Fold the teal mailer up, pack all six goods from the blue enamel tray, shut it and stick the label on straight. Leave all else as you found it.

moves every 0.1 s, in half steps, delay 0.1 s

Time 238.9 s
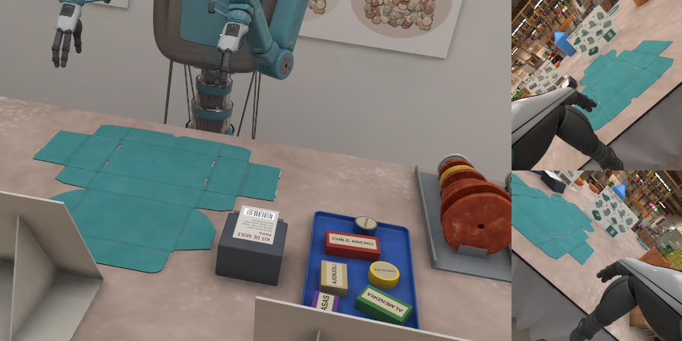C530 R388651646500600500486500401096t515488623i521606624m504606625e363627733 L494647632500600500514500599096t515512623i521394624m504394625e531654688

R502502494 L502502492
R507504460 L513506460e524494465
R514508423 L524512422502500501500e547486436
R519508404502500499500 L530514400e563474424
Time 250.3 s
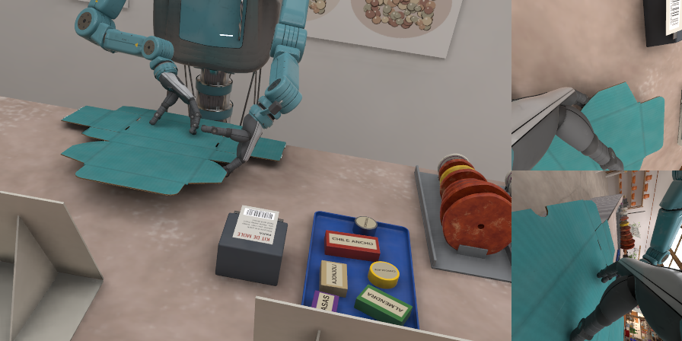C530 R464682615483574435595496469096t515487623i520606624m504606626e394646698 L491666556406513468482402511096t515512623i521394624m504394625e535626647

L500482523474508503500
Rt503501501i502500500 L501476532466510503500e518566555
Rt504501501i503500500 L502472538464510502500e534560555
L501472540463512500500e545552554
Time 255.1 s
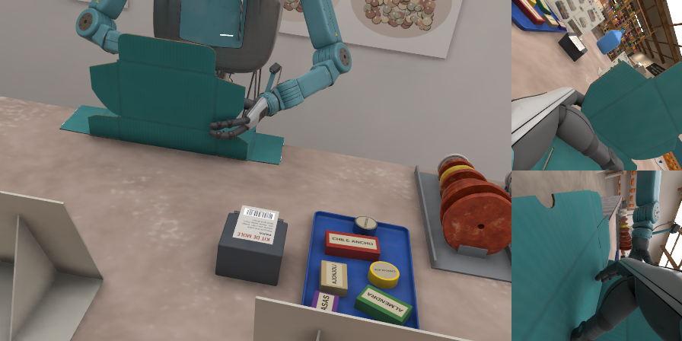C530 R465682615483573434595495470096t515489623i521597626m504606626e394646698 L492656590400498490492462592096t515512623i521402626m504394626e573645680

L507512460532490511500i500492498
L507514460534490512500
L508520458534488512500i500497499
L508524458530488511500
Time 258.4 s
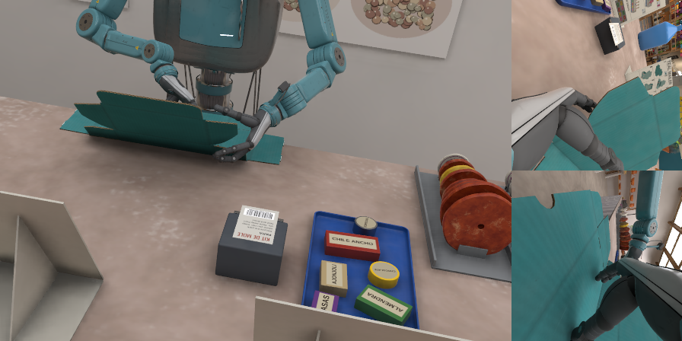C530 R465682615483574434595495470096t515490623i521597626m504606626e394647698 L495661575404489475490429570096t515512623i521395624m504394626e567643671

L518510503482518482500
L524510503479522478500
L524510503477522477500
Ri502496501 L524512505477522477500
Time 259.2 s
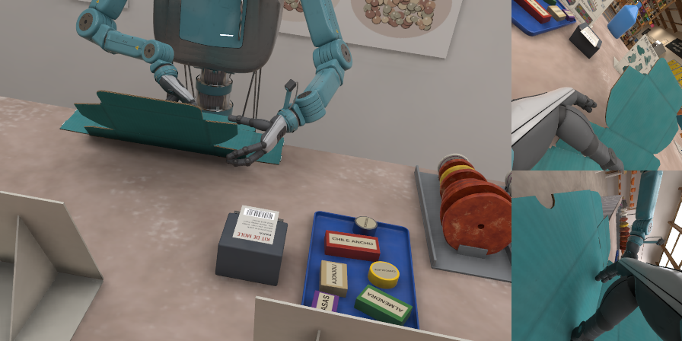C530 R465682615483574434595495470096t515490623i521597626m504606626e394647698 L504667579401516503495455589096t515512623i521395624m504394626e571640669

L517518513479522478500
L515520515479522478500
Ri502496501 L512520518479522478500
L510522522479522478500
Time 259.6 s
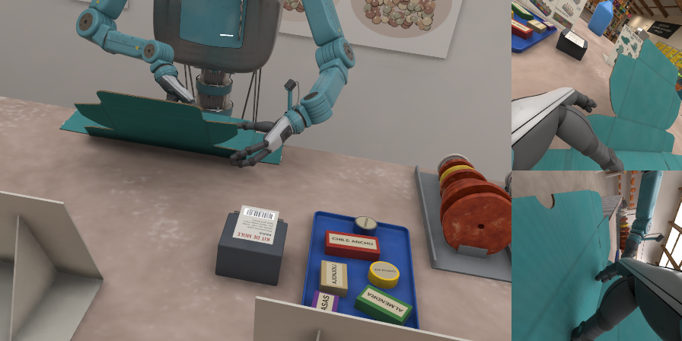C530 R465682615483574434595495470096t515490623i521597626m504606626e394647698 L508671583407534515504470595096t515512623i521395624m504394626e573639668

Ri502497501 L511522528481520480500
Ri502497500 L510506544483514485500
L510484559484510489500
Ri502498500 L503472561480512490500
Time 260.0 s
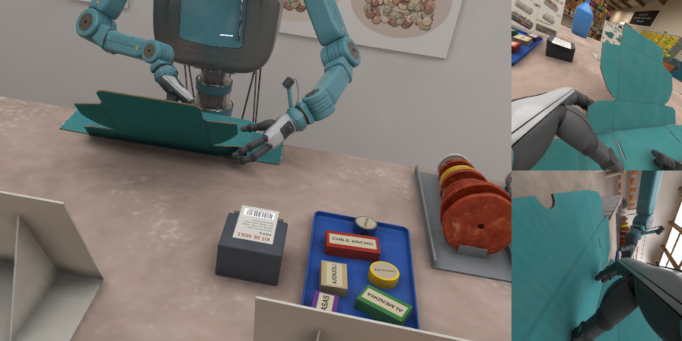C530 R465682615483574434595495470096t515490623i521597626m504606626e394647698 L510674591415549520513483598096t515512623i521394624m504394626e577639671

Ri502497501 L493470554474514489500
L475474545470516487500
Ri502496501 L461480537468516487500
L447490527468514487500i501500500
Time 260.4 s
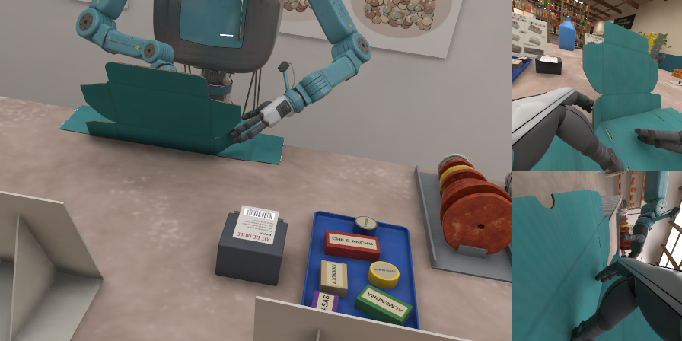C530 R465682615483574434595495470096t515490623i521598626m504606626e394647698 L507668603422560517522501598096t515512623i520394624m504394626e586637680

R494516498506500500500 L442496515470512487500
R494516498515500498500 L461500506481508493500
R493514496526500495500t504502500 L488500499490504497500t500497501i501503501m500502500
R493514496534500491500 L515498492486506498500t500492502i501508501m500508500
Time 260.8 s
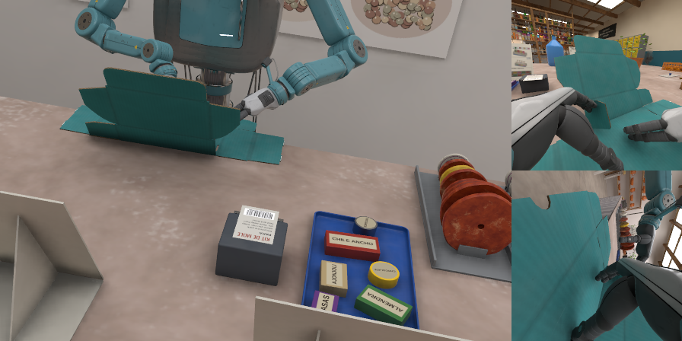C530 R465682615484577439595496470096t515491623i520597626m504606626e394646696 L499668605428569511529516594096t515512623i521396625m504394626e584639681

R493514496538500490500t504502500i503496501 L533492486476510495500t500489501i500511500m500511500
R493514496542500491500 L540480497477510493500t500488500m500511500
R495516496543498489500i503495501 L537470515481508495500t500490500i500504498m500512500
R494518498543498489500 L523470542479506500500t500490500i500506499m500511500
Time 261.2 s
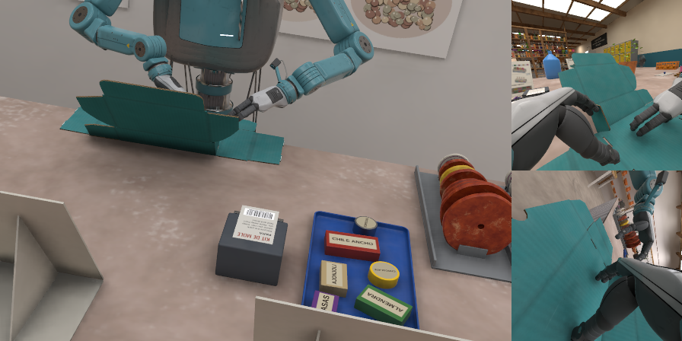C530 R464682614491592461595496469096t515491622i521598626m504606626e393640687 L505665604431573504536528589076t515499624i521408626m504407625e588637681

R494518500542500491500 L508476567478504504500t500495500i500505500m500505500e545480554
R496518501540498491500 L496488582473504507500t500496500i500505500m500503500
R496518501540498491500 L488500586469504508500t500497500i500503500m500502500
R495518503538498490500i502494502 L485506581469504508500t500487499i500509500m500506499e513504570
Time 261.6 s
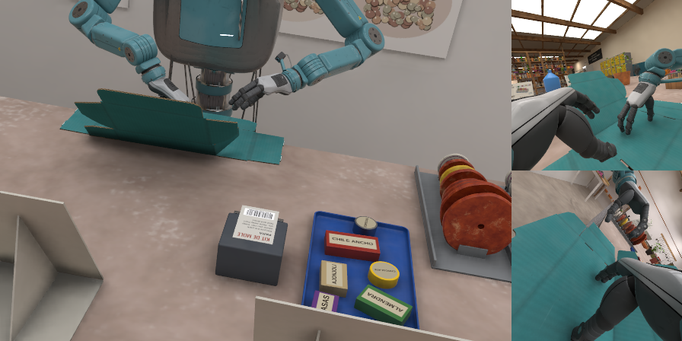C530 R464682613498599487595498469096t515491622i521598626m504606626e395635679 L507660619429570493537546581062t515492625i521414625m504415626e597633692

R497518503536498489500 L485506577471504508500t500498500i500502500m500501500e483530591
R498518506527500493500i501495501m501500500 L489504555479502507500t500503500i500499500m500499500
R498518508515500498500i500497500 L495502524
Ri500500499 L499500502496502499500
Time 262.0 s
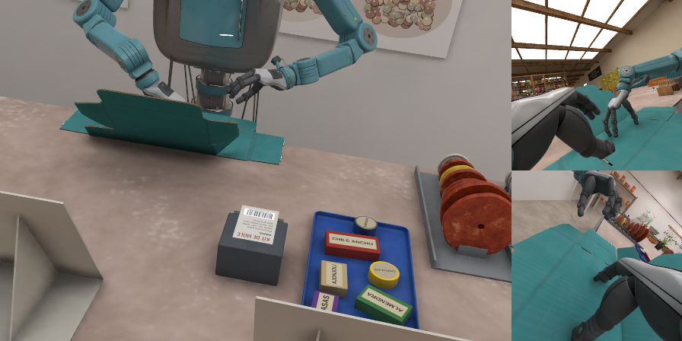C530 R464682613505600507595497469093t515492622i523593628m503607625e399632674 L504661632426565482536561571057t515489625i521417625m504417625e595637710

Ri499503499
Ri499507499m502500501
Ri499510498
Ri499509498m503500501
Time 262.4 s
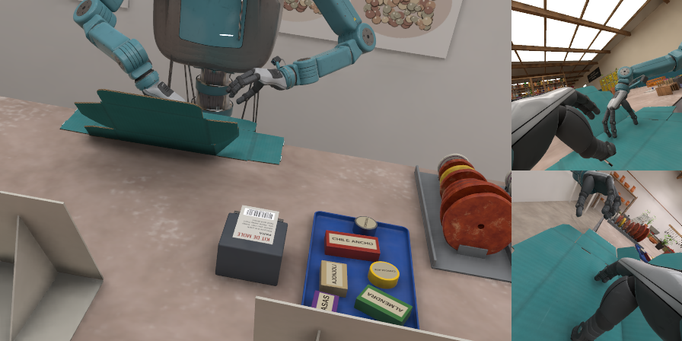C530 R464682613505600507595497469096t516492622i522598626m503607625e399632674 L504661632426565482537562570060t515491624i521416625m504416625e594637711

hold
L499502502
R500518508518498497500 L493504531489502503500
R498518508530498490500 L487506567475504507500
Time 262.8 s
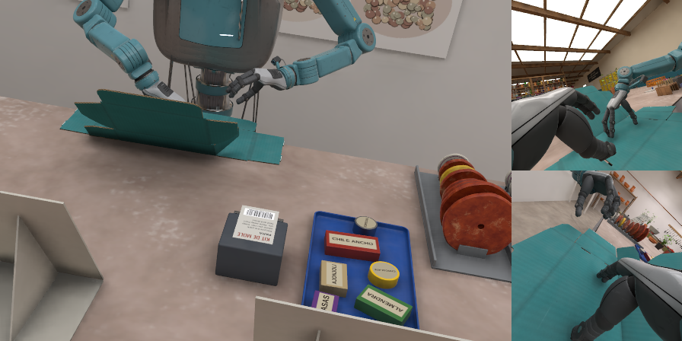C530 R464682613506600508595497469096t516492622i521605624m504607625e399632674 L504661633426565481537562569060t515491624i521416625m504416625e594637711

R498518508527498491500 L486512585466504509500
L484518585464502509500
L481534574464504509500
Rm501498502 L477552560465504507500e416510553
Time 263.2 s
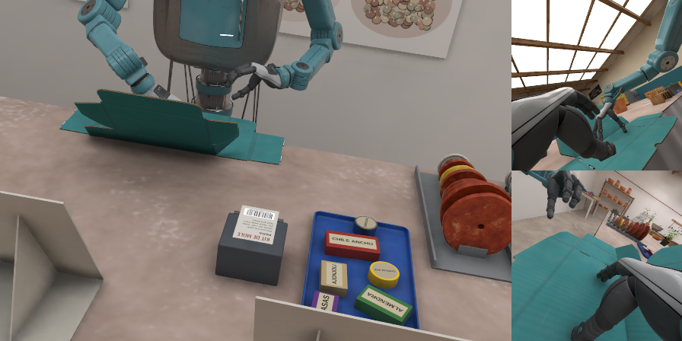C530 R464682612511597520595496469096t516492622i521605624m505608625e403630670 L500664650422554468534579551060t515491624i521416625m504416625e575644737

R501520511 L476564541464504509500e445516511
L475572522466506509500e465524476
Rm500498501 L472574503467506507500e462532450
L466568488467504505500e453536437
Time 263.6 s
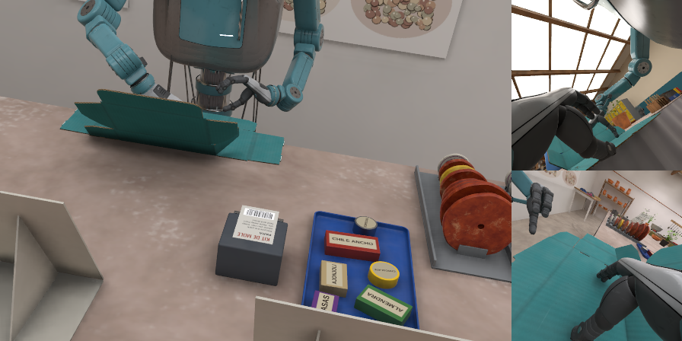C530 R464682612511597520595495469096t516491622i521605624m505607626e403630670 L495677657418539459529592527060t515491624i521416625m504416625e561648742

L454550464478502504500e451536430
Rm500498501 L444528442
L459484455
Rm499497500 L484440483
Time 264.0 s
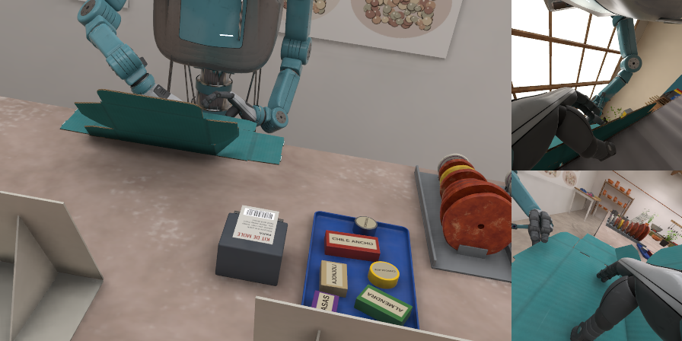C530 R464682612511597520595495469096t516491622i521605624m505607626e403630670 L485685649416530455527595514060t515491624i521416625m504416625e550655728

L498418493501500496500e539488525
L498414485502500494500e559488506
L493422467505500489500t499498500e554494484
R497520510 L489436451508500486500t499495500e541500464
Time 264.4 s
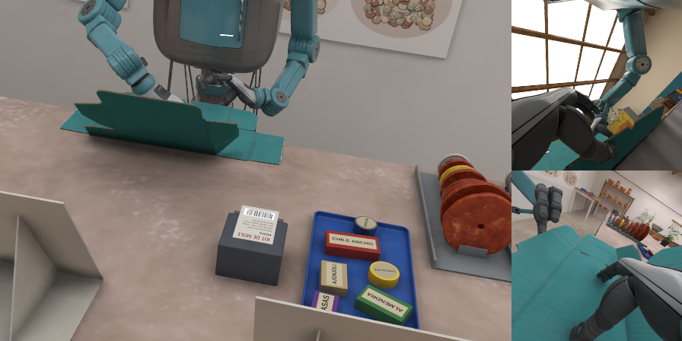C530 R464682613511597520595496470096t517491622i521605624m504607625e403630670 L483669646417534456531594516065t516496624i521416625m504416625e556654730

L489452443508504486500t498492500e538504438
L490470441506510485500t497489500
L488488438506516487500t496488500
Rm500497502 L488504438506518487500t496487500
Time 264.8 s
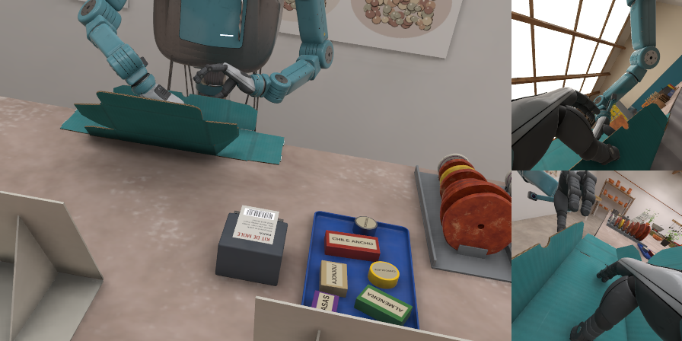C530 R464682613511597520595496470096t517491622i521605624m504607625e403630670 L481660635420546462542589520066t518497624i521416625m504416625e566654718

L490518441503520488500t495488500
L491530443501520490500t494491499
Rm500496502 L494524461500514494500
Rt501502501 L499512483501506498500t494498500
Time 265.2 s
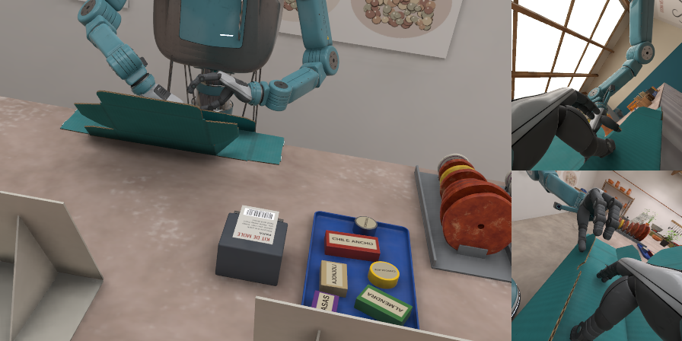C530 R464682613511597520595495469096t517491622i521605624m504607625e403630670 L479664624419553475550585515053t517485624i521416625m504416625e567653698

Lt494501500
L502506499t495503500
Rm500496501 L512500510498492499500t495504500
Rt501502500 L526490526498484499500t495506500
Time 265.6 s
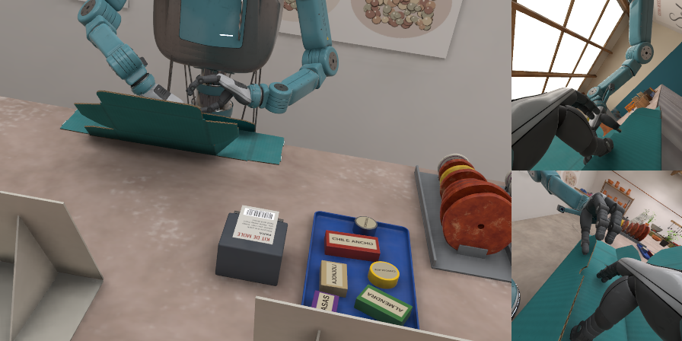C530 R464682613511597520595495469096t517491623i521605624m504607626e403630670 L479664623419553476551585515052t515484624i521416625m504416625e567653695

L537490544500476500500t496507500e539492582
L546496557500470500500t497508500
L552512565500472500500t498507500
L552528565500480500500t499505500
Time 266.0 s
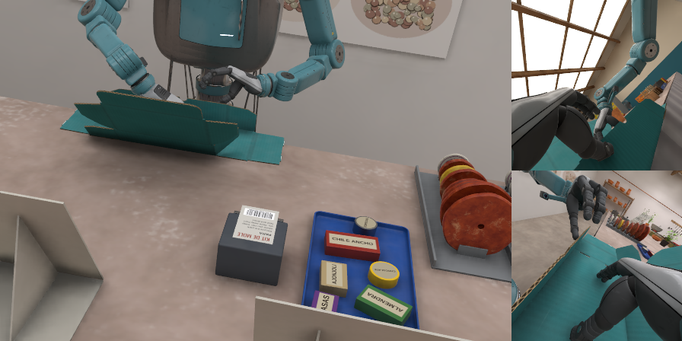C530 R464682613511597520595495469096t517491622i521605624m504607625e403630670 L488662633425553461547585524059t512490624i521416625m504416625e573651711

L536526543500490500500t502501500
Rm500496501 L514514518t504498500
hold
Rt500502501 L500504500500500500500
